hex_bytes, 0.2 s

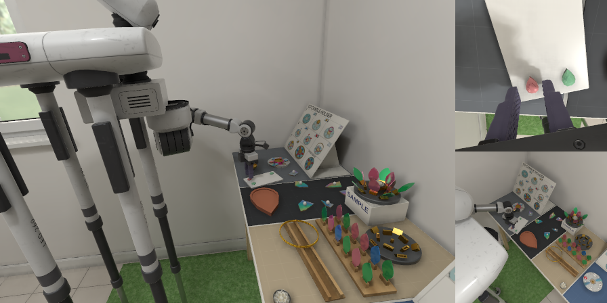R 59 508 940, 1 100 1, 34 0 -94, 27. Base. Camera 546, -3 38 93, 100 9 0

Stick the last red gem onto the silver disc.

802802869800800800C12800800800
